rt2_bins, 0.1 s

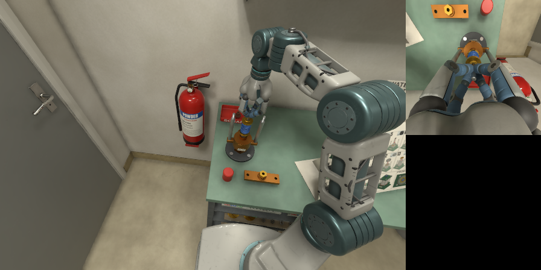R 543 63 1070, 0 0 -100, 72 70 0, 3, tips 0 -11 157, 12 0 157, 0 11 157, -11 0 157. Base. Camera 16 173 1558, 62 8 -78, 13 -99 0

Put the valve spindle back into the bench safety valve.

0 128 128 128 128 128 128 255 128 128 128 128 128 128 128 128 128 128 128 128 128 128 128
